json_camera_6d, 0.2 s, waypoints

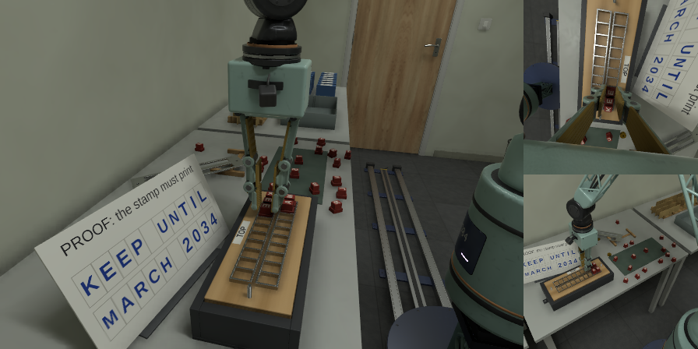R 9 40 608, -3 90 44, -98 -12 19, 24. Base. Camera 413, 3 -90 -43
{"arm": {"position": [0.009, 0.040, 0.608], "rotation": [-0.220, 0.423, -0.879, -0.975, -0.119, 0.187], "gripper": 0.024}, "base": [0.000, 0.000, 0.000]}

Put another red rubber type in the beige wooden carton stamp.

{"arm": {"position": [0.020, 0.017, 0.607], "rotation": [-0.376, 0.398, -0.837, -0.926, -0.186, 0.328], "gripper": 0.024}, "base": [0.000, 0.000, 0.000]}
